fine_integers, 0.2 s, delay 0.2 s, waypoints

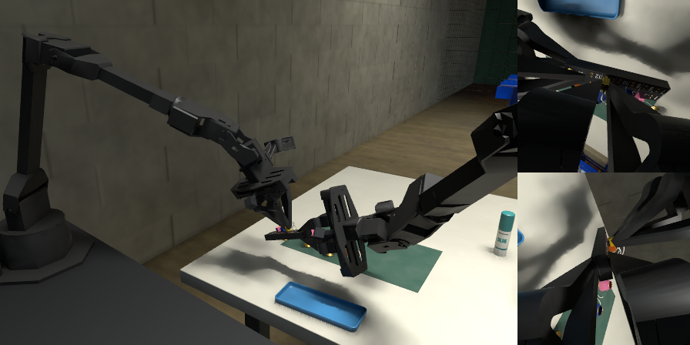R 363 15 97, 13 91 -40, 8 40 92, 11. L 359 56 107, 33 -41 -85, 12 91 -39, 6. Camera -212 -357 459, 72 61 -33, 64 -77 0
36281,1535,9687,2034,25700,16796,1090,35913,5632,10750,757,27233,-5891,588

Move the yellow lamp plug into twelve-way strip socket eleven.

36362,1549,9957,1952,25559,17005,607,35955,5530,10688,719,27304,-5852,0
